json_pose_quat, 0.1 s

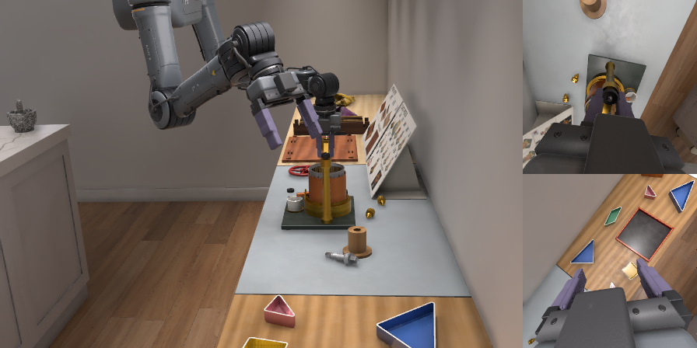R 407 -597 475, 39 -38 -84, -69 -72 0, 94. L 449 75 249, 0 0 -100, -100 0 0, 26. Base. Camera 488 -1705 758, -13 94 -30, 99 12 -5
{"right": {"position": [0.407, -0.597, 0.475], "rotation": [0.106, 0.889, -0.360, 0.262], "gripper": 0.094}, "left": {"position": [0.449, 0.075, 0.249], "rotation": [0.001, 0.707, -0.708, -0.002], "gripper": 0.026}, "base": [0.000, 0.000, 0.000]}

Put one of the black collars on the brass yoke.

{"left": {"position": [0.449, 0.075, 0.245], "gripper": 0.000}}
